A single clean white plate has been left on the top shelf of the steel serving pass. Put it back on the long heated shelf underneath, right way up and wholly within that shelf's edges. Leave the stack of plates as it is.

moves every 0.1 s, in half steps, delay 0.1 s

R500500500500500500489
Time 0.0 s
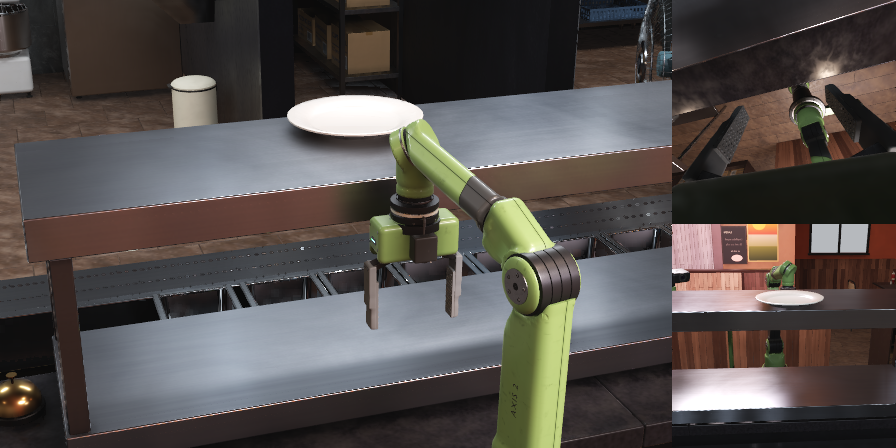C523 R524674577500600500596500529104

R500498500501502503500
R498494499503504504478
R496486500506510510500
R493476501510514516475
R492466503513520522500
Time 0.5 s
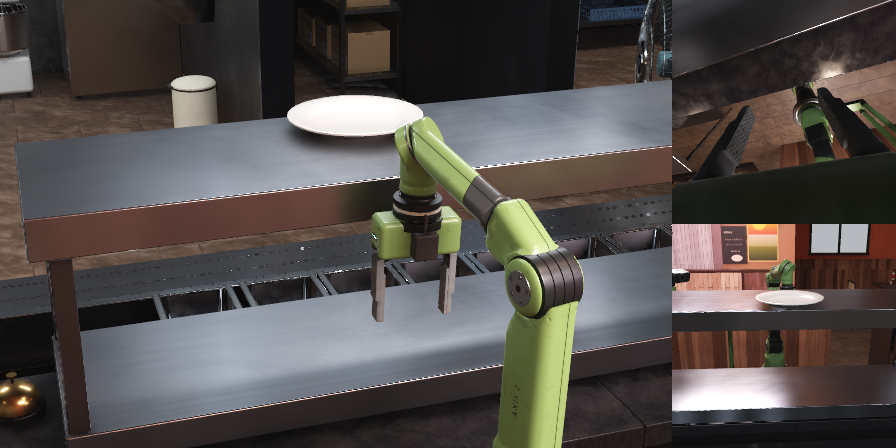C523 R523672577496600503597504525077

R490460502515524523489
R490456502514526525500
R490454502513526527486
R492450503513528527500
R494448504514528525486
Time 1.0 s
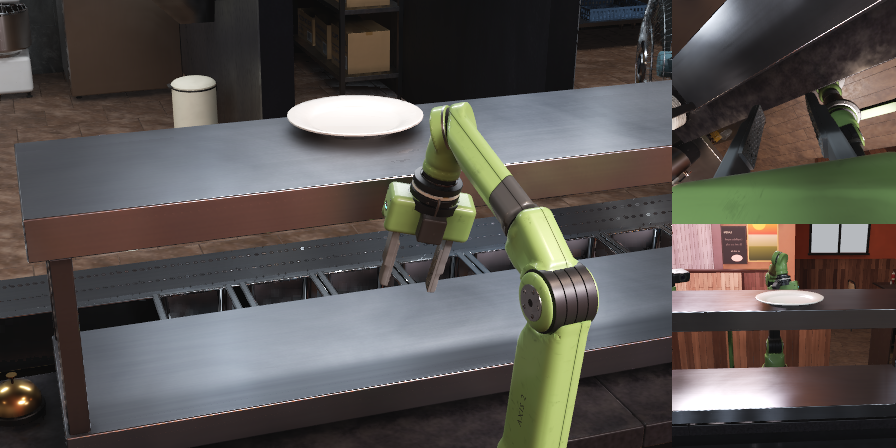C523 R521662578476596518597523505051

R496446503514528525500
R500444504514526525485
R502442505516526526500
R502440505516526526486
R504438509515526528500
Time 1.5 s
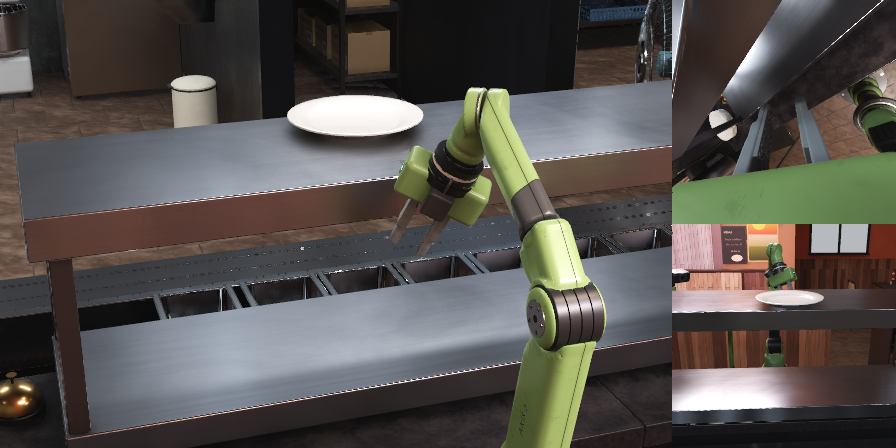C523 R520648579463585537589544487026

R503438515513526527500
R503438524513526527500
R502438535512526529500
R503440551510526530500
R504444567507524530500
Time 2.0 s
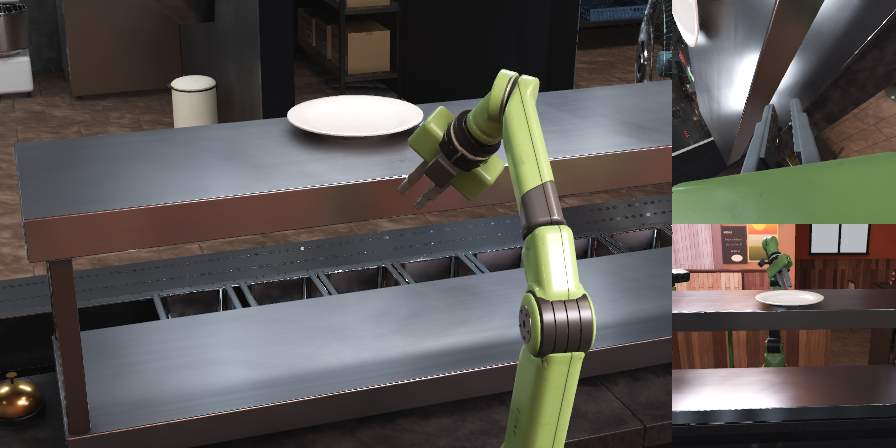C523 R521632585454570555571566475018

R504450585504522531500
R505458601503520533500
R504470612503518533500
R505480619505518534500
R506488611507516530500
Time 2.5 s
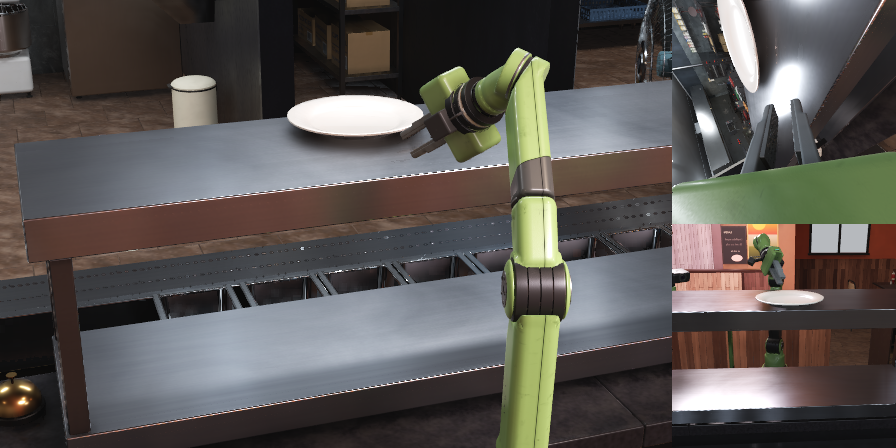C523 R522621608448555565545583466018

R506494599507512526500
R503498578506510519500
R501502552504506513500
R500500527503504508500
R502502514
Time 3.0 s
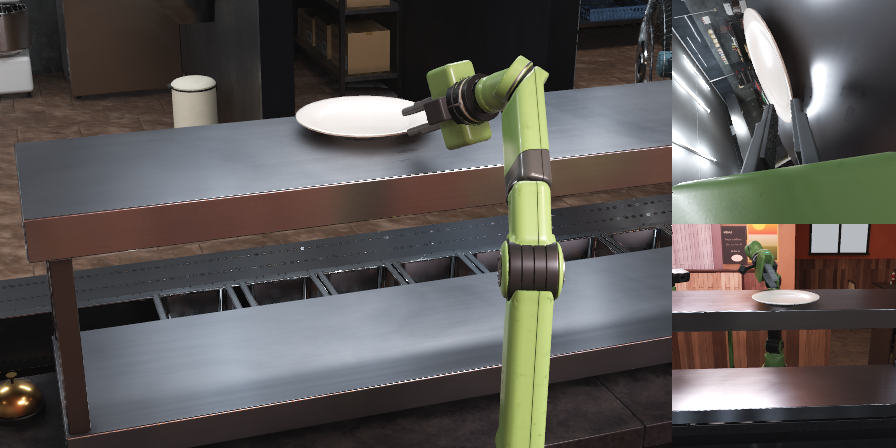C523 R523620628445542572525591466018

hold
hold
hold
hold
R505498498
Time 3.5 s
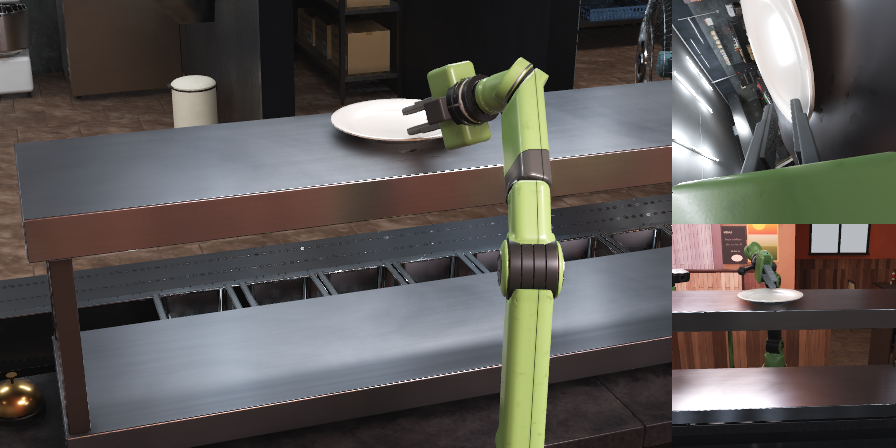C523 R523620629445542573525591467018

R516496495
R533494488
R545494482
R550498481
R549504482
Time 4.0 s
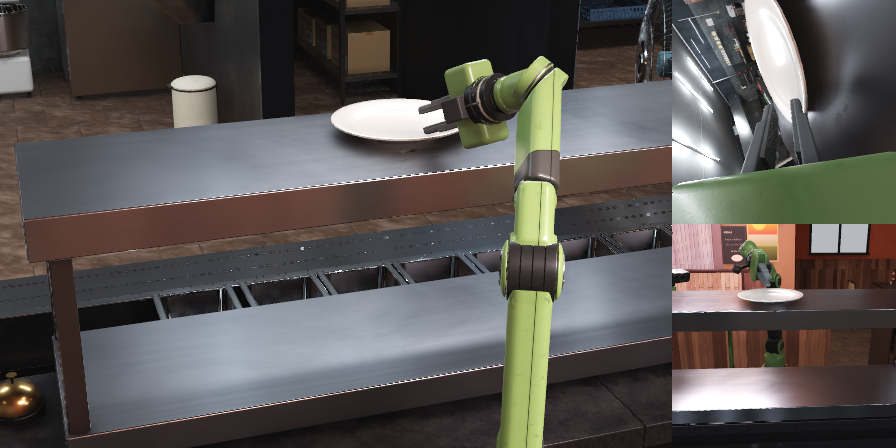C523 R530619626445542573525591467018

R538506488
R523504494
R511502496500500500500
R505502498
hold
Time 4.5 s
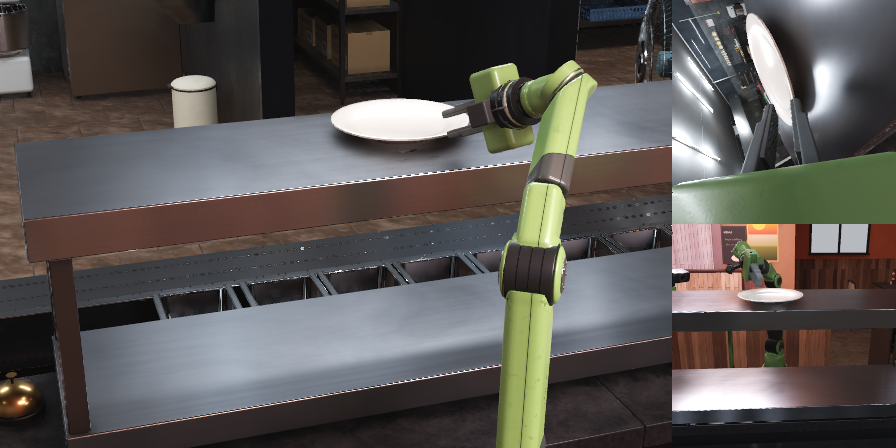C523 R537620624445542573525591467018

hold
hold
R502506501
R502516505
R499524515
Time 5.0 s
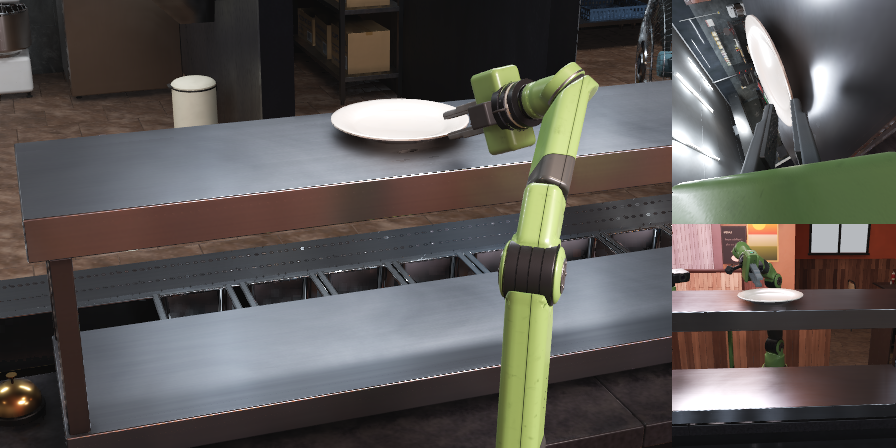C523 R538621624445542573525591467018

R494528526
R487522529
R484512528
R485504521
R487502516
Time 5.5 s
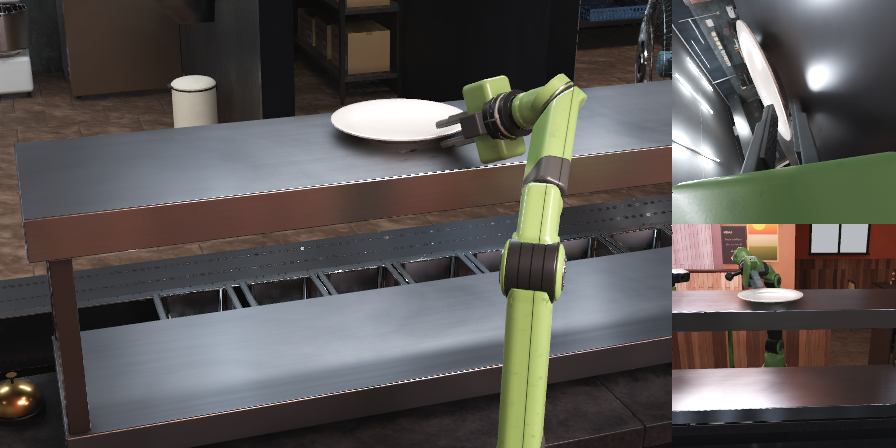C523 R535626630445542573525591467018

R494500508
hold
hold
R500500500500500500482
hold
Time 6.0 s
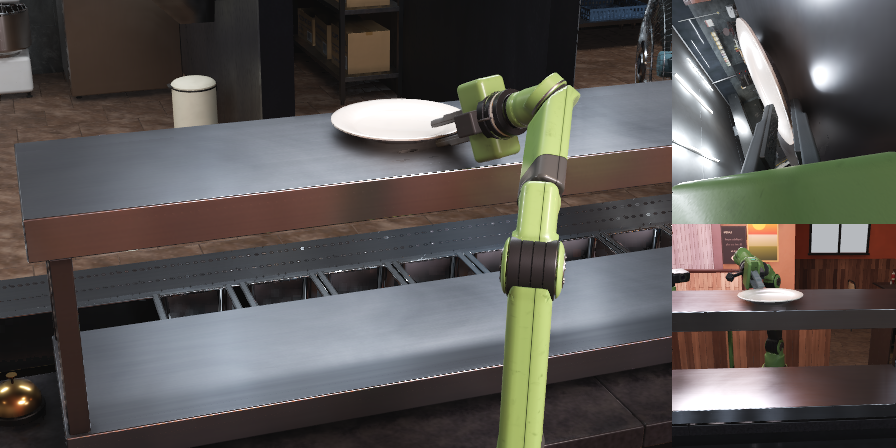C523 R534626631445542573525591467018

hold
hold
hold
hold
R502502496
